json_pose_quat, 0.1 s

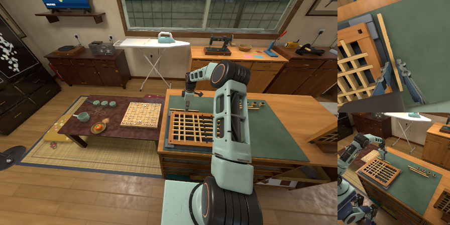R 645 53 41, 0 0 -100, 100 -1 0, 20. Base. Head 5 48. Camera -1 142 695, 67 6 -74, 9 -100 0
{"arm": {"position": [0.645, 0.053, 0.041], "rotation": [0.001, -0.710, -0.704, 0.001], "gripper": 0.020}, "base": [0.000, 0.000, 0.000], "head": [0.087, 0.833]}

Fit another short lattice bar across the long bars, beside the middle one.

{"arm": {"position": [0.646, 0.052, 0.039]}, "head": [0.088, 0.833]}
